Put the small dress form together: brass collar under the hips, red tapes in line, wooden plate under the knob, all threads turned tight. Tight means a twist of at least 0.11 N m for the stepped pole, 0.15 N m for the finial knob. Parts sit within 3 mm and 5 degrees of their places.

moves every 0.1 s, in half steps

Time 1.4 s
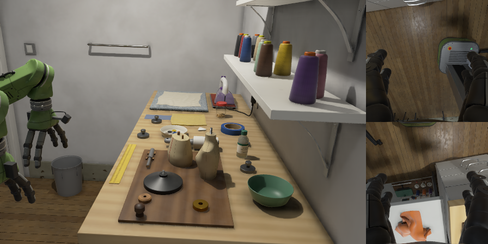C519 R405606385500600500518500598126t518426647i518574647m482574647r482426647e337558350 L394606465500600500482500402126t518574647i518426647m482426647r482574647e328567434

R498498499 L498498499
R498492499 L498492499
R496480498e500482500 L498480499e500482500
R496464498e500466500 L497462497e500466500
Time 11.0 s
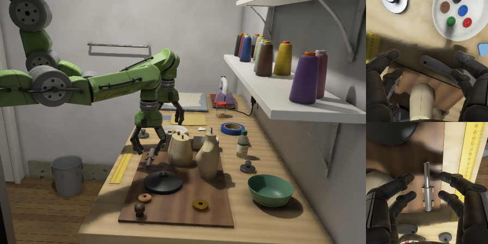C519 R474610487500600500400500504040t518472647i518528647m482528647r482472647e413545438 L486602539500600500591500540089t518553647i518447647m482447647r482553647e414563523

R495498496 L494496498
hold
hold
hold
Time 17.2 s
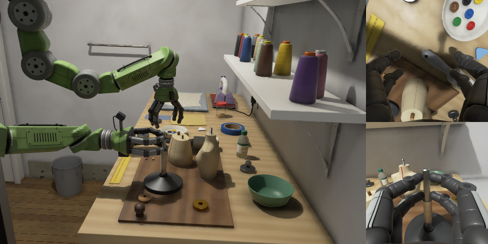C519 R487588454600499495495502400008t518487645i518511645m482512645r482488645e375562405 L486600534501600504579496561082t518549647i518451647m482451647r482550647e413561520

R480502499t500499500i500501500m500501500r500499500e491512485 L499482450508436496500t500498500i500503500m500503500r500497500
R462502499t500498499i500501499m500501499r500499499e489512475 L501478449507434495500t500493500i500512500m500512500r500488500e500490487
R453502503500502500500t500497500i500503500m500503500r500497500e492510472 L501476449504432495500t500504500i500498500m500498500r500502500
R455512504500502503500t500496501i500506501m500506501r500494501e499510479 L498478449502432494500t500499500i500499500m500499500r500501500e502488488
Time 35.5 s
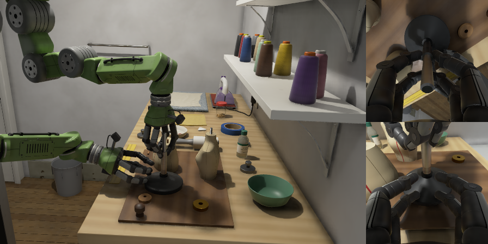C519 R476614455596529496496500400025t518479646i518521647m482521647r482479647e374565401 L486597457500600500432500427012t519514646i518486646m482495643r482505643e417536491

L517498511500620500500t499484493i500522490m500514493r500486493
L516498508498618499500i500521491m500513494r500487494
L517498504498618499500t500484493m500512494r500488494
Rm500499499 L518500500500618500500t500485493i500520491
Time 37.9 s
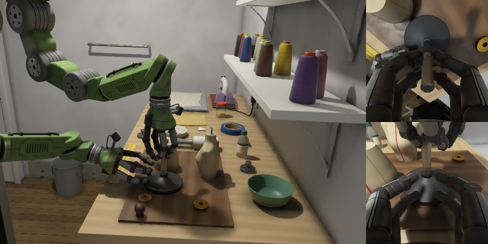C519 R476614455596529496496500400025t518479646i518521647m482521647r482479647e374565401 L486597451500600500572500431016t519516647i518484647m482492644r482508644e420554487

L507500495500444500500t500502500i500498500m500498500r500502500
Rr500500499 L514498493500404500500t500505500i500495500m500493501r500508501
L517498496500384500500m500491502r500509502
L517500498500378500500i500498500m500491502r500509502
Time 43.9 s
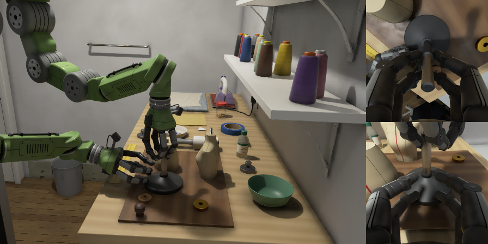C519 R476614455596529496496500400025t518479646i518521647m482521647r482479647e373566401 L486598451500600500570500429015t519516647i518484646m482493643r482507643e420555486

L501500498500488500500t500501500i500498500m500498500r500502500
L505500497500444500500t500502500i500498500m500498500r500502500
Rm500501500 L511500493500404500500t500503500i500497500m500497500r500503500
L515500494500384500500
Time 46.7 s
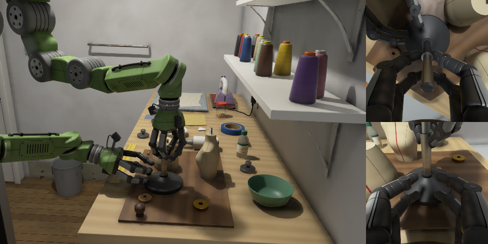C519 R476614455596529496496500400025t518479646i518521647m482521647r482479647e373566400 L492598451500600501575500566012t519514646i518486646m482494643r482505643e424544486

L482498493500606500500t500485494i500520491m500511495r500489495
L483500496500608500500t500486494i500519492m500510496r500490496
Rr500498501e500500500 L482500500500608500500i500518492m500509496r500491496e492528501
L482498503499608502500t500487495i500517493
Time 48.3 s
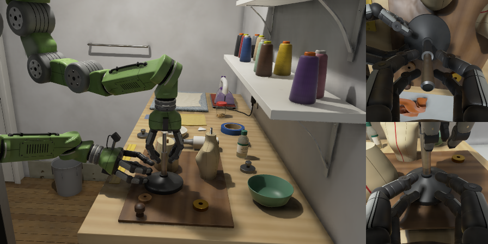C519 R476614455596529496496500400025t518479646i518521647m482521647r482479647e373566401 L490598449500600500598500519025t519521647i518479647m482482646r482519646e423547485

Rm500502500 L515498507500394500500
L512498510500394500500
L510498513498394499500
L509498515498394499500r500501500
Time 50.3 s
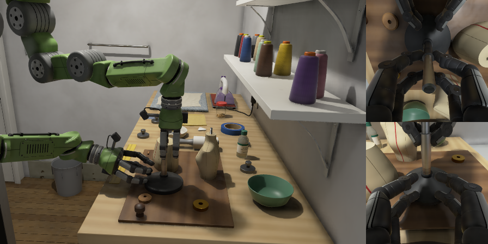C519 R476614455596529496496500400025t518479646i518521647m482521647r482478647e373566401 L493598453500600500513500599011t518515646i518488646m482495643r482504643e424538487

L494498485500614500500
L491498485498614499500
Rr500501500 L487498487498614499500
L486498489500614500500
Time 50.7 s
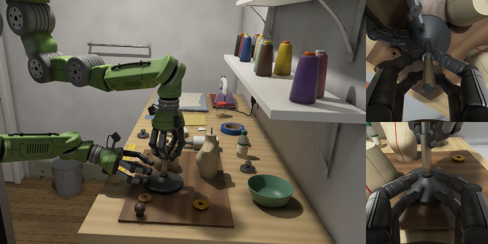C519 R476614455596529496496500400025t518479646i518521647m482521647r482478647e373566401 L491598450500600500582500558011t519515646i518488646m482495643r482504643e424542486

L485498493500608500500
L484498494500600500500
L484498497500592500500
Rm500502500 L486498501500582500500
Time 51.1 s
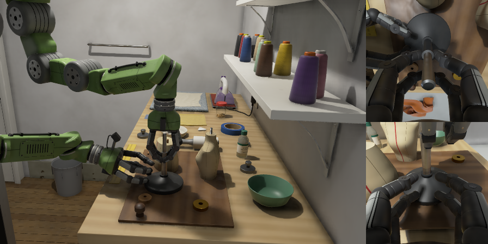C519 R476614455596529496496500400025t518479646i518521647m482520647r482478647e373566401 L488598449500600500600500491009t520514645i518488646m482495643r482504643e422546486

L486498507500572500500
Rr500501500 L491498511501560498500
Rr500502500 L495498512501536498500t500472483i501543468
Rm500499500 Lt501476485i501541469
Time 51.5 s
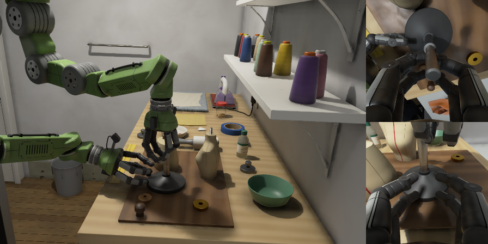C519 R476614454595529496495500400025t518479646i518521647m482523647r482478647e373566401 L487598448500600499591499458000t518505642i518496643m482495643r482504643e420549486

L501500511502502501500t501479487i500534475m500535475r500465474
Lt501480488i500533477m500533477r500467476
Lt501505505i500493504m500496504r500505504
R499498502e502490504 Lt501511505i500488504m500489504r500512504
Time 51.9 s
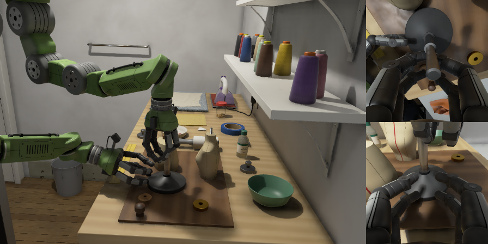C519 R476614454595529496496500400025t518479646i518521647m482521647r482479647e373566401 L487597448500600500590500456000t517507644i518493645m482493645r482506645e420548486

R502492504e502492504 L501502506t501515504i500484503m500485503r500516503e502494501
R506486505e502496504 L501504498t501515502i500488501m500488501e504490495
R511492506e499498502 L501502496t501510500r500507500e504496495
R511500506 L501496496t500502500
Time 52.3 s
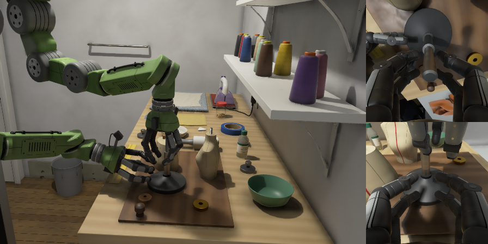C519 R478613455595530496496500400025t518479646i518521647m482521647r482479647e374564402 L488598448500600500590500457027t519523647i518480647m482480647r482520647e421547485

R505508504r500499500 L501498498t500498500
R499508502
R497506500 L499498502
hold
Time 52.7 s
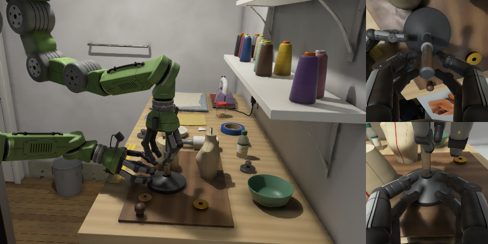C519 R479613456596529496496500400025t518479646i518521647m482521647r482479647e375565403 L488598448500600500590500457025t519521647i518480647m482480647r482520647e421547485

hold
hold
L502498507
L504498511
L504498514
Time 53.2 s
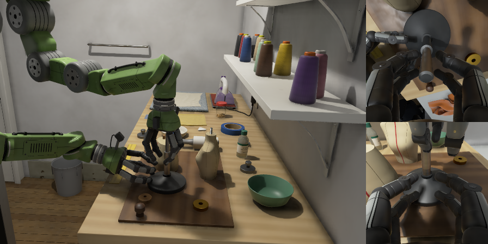C519 R479613456596529496496500400025t518479646i518521647m482521647r482479647e375565403 L488598448500600500590500457025t519520647i518480647m482480647r482520647e422547485

L503500513
L501500511
hold
hold
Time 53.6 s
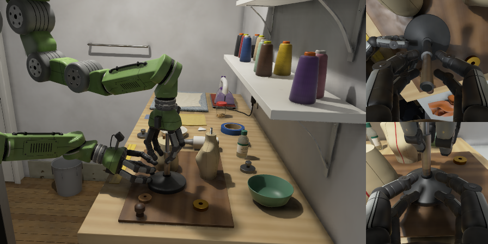C519 R479613456596529496496500400025t518479646i518521647m482521647r482479646e375565403 L489598451500600500590500457025t519520647i518480647m482480647r482520647e422547486

L499498502
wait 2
Lt500497500i500503500m500503500r500497500
Lt500494500i500506500m500505500r500495500
L497498503m500505500r500495500
Lt500494500i500506500m500505500r500495500
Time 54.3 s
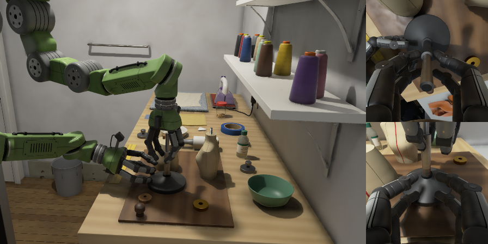C519 R479613456596529496496500400025t518479646i518521647m482521646r482479646e375565403 L489598451500600500590500457017t519516647i518483647m482483647r482517647e422547486

Lt500499500i500501500m500505500r500495500
Rm500501500 Lm500505500r500495500
Lt500492497i500511496m500508497r500492497
Lt500479490i500528486m500523487r500476487
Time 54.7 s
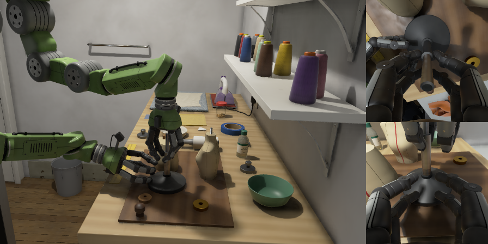C519 R479614456596529496496500400025t518479646i518521647m482521646r482479646e375565403 L489598451500600500590500457014t519515647i518485647m482490646r482510646e422547486

Lt500470483i500541474m500535476r500465476
Rm500500501r500498501 Lt500470482i500541473
Lt500471483i500540474m500529480r500471480
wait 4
Rm500501500
L499498502500502500500
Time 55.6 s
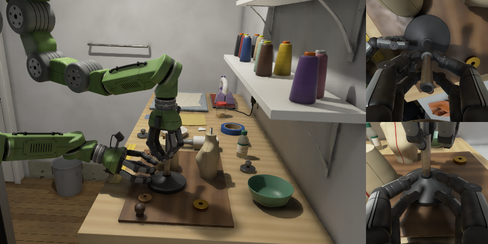C519 R479613455596529496496500400025t518479646i518521647m482521647r482479647e375565403 L489598451500600500590500457011t518513646i518486646m482495643r482505643e422547486

L495498503500522500500
L492498506500542500500
L492498506500552500500
L492498506500552500500
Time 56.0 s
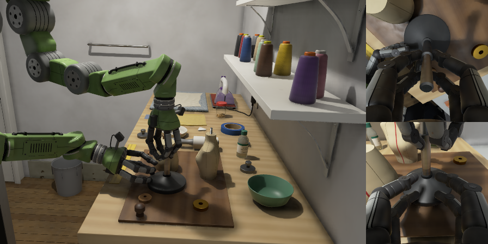C519 R479613455596529496496500400025t518479646i518521647m482521647r482479647e375565403 L488598452500600500574501433011t520513646i518486646m482495643r482505643e421548487

L495498506498534499500
Rr500498500
hold
Rm500501500
Lt498478489i501532482m500523486r500477486
Rm500502501 Lt499492497i500512496m500508496r500492496
Lt500501500i500500501m500499500r500501500
Lt500501500i500499500
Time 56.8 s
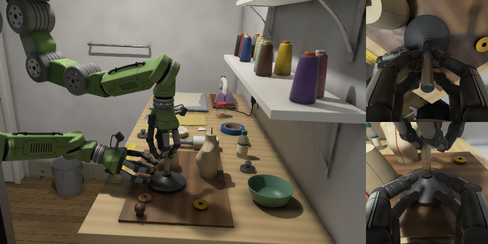C519 R479614456596529496496500400025t518479646i518521647m482521647r482478646e375565403 L488598452500600500567500426014t520515647i518485647m482493643r482507644e421549487

Lt500501500i500499500m500499500r500501500
Rr500501500 Lt500502500i500498499m500499500r500501500
Lt499505499i500495499m500493500r500507500
Lt499508500i500492499m500488502r500512502
Lt499506500i500494500m500488503r500513503
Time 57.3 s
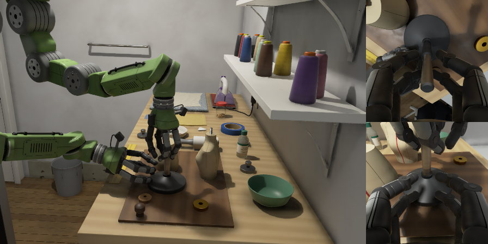C519 R479614456596529496496500400025t518479646i518521647m482521647r482478647e375565403 L488598452500600500567500426028t520522646i518478646m482485645r482515645e421549487

Lt499503500i500497500m500491502
Lm500495501r500505501
Rr500502500 Lr500503500
L497496500m500498500r500502500
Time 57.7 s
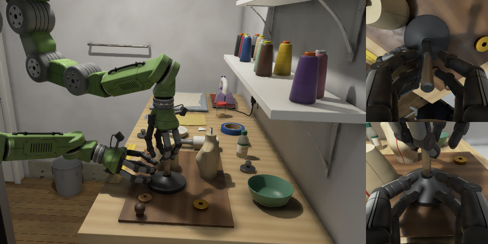C519 R479614456596529496496500400025t518479646i518521647m482521647r482478647e375565403 L488598452500600499567500426030t519523646i518477646m482478646r482522646e421549487

L499478502
R494504498m500501500 L499456502
R478492498e494504485 L500432503
R463480498500502503500e490504471 L501420506501498498500t500502500i500497500m500497500r500503500
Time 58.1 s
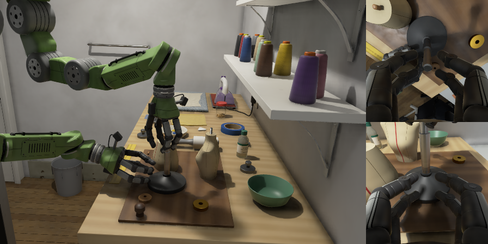C519 R476613455595530496495500400025t518479646i518521647m482522647r482479647e374566401 L488587452500600499567499426031t519523646i518477646m482477646r482523646e421545487

R465472495503508503500m500499500e496502476 L510420519499482492500
R478476482505518507500t500497500i500503500m500501500r500497500e502504491 L518434535497466485500t500503500i500497500m500497500r500503500
R502480463510534516500 L517458548497458485500t500504500i500497500m500496500r500504500
R523484444517548527500 L514476553496456489500i500497500
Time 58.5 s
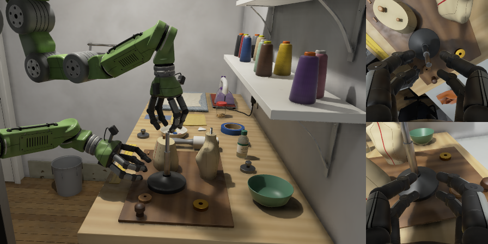C519 R474608449590538482478505403030t518477646i518523647m482523647r482477647e373566399 L492576459510599499582491444039t519528646i518473647m482473646r482527646e420540490

R536486431522554533500 L508494556498454493500t500504500i500495500m500495500r500505500
R543490426524552538500t500497500i500503500m500503500r500497500 L503506557498456496500i500497500m500497500r500503500
R551494428528550541500 L496512559498456496500t500505500i500495500m500495500r500505500
R561496436533548542500i500502500 L493516559497458497500t500503500i500497500m500497500r500503500
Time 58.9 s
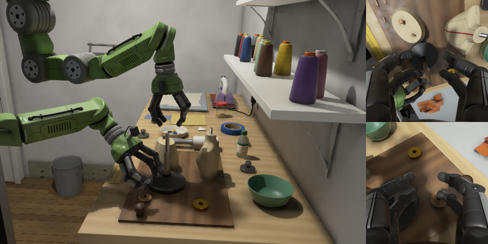C519 R483608433565566463442511419036t518474646i518526647m482525647r482475647e378563410 L493577472514599501596487474048t519532646i518468647m482468646r482532647e417542496

R572498450537544543500 L493520559498458499500t500505500i500494500m500494500r500506500
R582500464540540543500t500497500i500503500m500503500r500497500 L494522560497458500500t500503500i500497500m500497500r500503500
R589502477544536541500m500503500r500497500 L493524559497456500500t500506500i500494500m500494500r500506500
R591502484545532540500 L492524560499456502500t500503500i500497500m500497500r500503500
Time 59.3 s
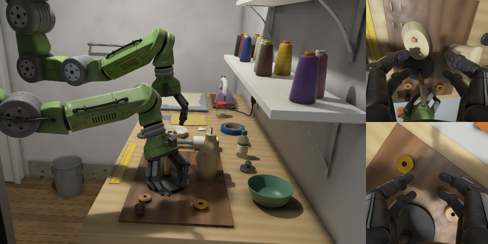C519 R499610427531591473419510442041t518471646i518528647m482528647r482472647e402559421 L492582484514599503599486505059t519538646i518463647m482463646r482537647e413545501

R585502487543530538500 L490522559498458499500t500506500i500494500m500494500r500506500
R580498491540528536500 L490520556498460499500t500502500i500498500m500498500r500502500
R563496492534522528500 L489518551498464499500t500505500i500495500m500495500r500505500
R546494494526516522500 L490516541498470499500i500496500r500504500
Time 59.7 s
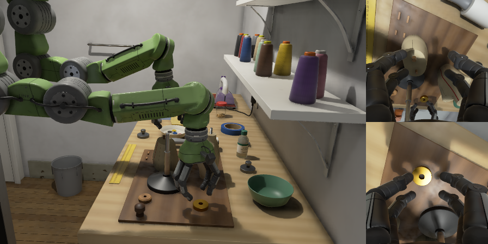C519 R514611425503600496409501460042t518471646i518529647m482529647r482471647e433548421 L491586496513599505593486533068t519542646i518459647m482459646r482541647e410547506

R524496496515510513500 L491510526500482500500
hold
Re501510498 L496498502e506496499
hold
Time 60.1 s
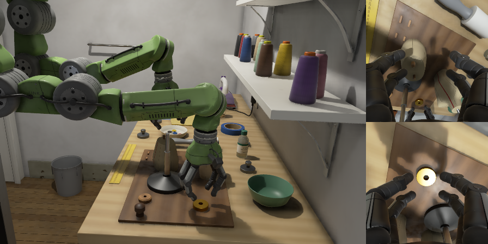C519 R516611425499600500407499462042t518471646i518529647m482529647r482471647e439546419 L490587498513599505592486538071t519544646i518456647m482457646r482544647e409548507

hold
hold
hold
R499498502
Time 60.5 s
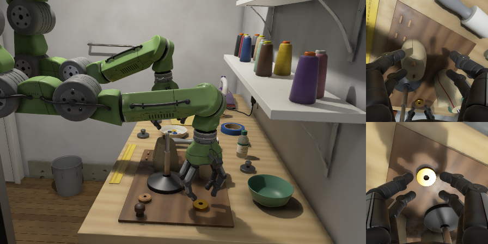C519 R517611425500600500407500462042t518471646i518529647m482529647r482471647e439546419 L490587498513599505592486538071t519544646i518456647m482457646r482544647e409548507

R499498504
R497498503
hold
hold
hold
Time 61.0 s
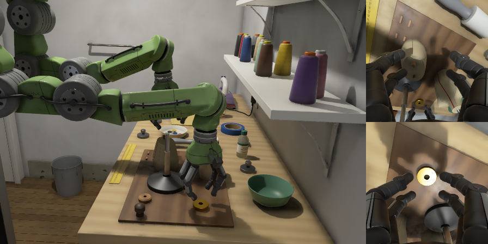C519 R517611426500600500407500462042t518471646i518529647m482529647r482471647e439546419 L490587498513599505592486538071t519544646i518456647m482457646r482544647e409548507

R498518499e503496500
R500538497
R497546497
R498542499
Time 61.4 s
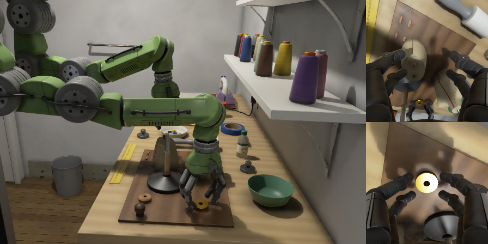C519 R517618425499600500407499462042t518471646i518529647m482529647r482471647e440547419 L490587498513599505592486538071t519544646i518456647m482457646r482544647e409547507

R498526499
R497508500
hold
Rt500502500i500497500m500497500r500503500
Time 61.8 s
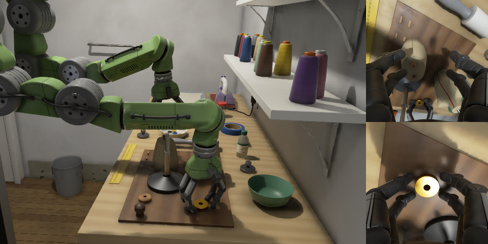C519 R517621425500600500407500462042t518471646i518529647m482528647r482471647e440549419 L490587498513599505592486538071t519544646i518456647m482457646r482544647e409547507

Rt500508500i500491500m500491500r500509500
Rt500511500i500489500m500489500r500512500
Rt500508498i500488496m500487496r500513496
Rt500518492i500472487m500471487r500529487
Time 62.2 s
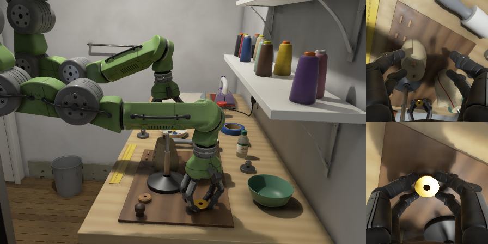C519 R517621425500600500407500462025t518479646i518521647m482521647r482478647e440549419 L490587498513599505592486538071t519544646i518456647m482457646r482544647e409547507

Rt500528486i500460477m500459476r500541476
Rt500529485i500460476m500458475r500543475
Rt499529484i500460475m500459475r500543474
hold
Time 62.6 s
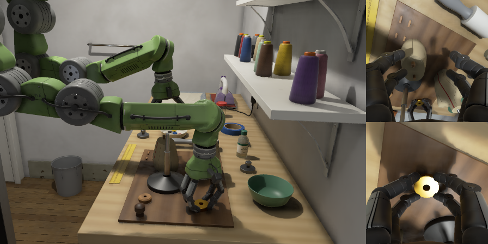C519 R517621425500600500407500462020t520482645i518518645m482518645r482481645e440549419 L490587498513599505592486538071t519544646i518456647m482457646r482544647e409547507

Rt498528485
Ri500459475
hold
hold
R497496500
R497494500
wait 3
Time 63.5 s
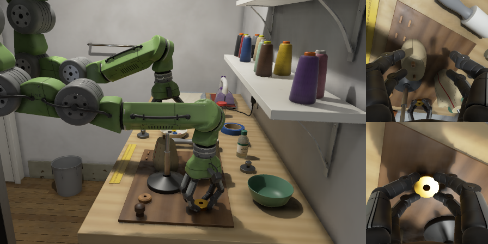C519 R517621425500600500407500462020t520482645i518518645m482518645r482481645e440549419 L490587498513599505592486538071t519544646i518456647m482457646r482544647e409547507

R496478502
R494454508
R484426523500506500500
R473408540502510501500
